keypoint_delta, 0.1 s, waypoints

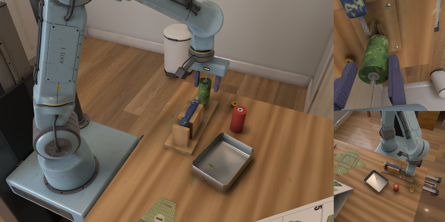R 87 509 684, -1 100 0, -91 -1 41, 48. Camera 1419, -1 67 74, 100 1 0

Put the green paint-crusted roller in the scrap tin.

R502516498493500503507500497
